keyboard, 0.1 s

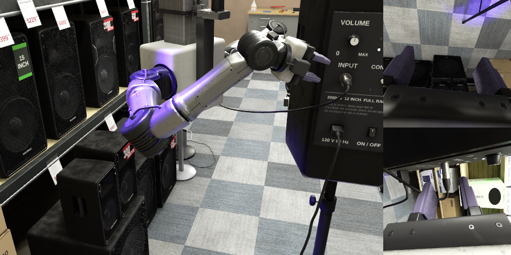R 304 242 862, 91 31 27, 34 -94 -5, 37. L 460 657 1512, 3 100 -6, -33 -5 -94, 94. Base. Camera 1806, 0 42 91, 100 0 0

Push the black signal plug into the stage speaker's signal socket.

R> a12 r15 w1 z33
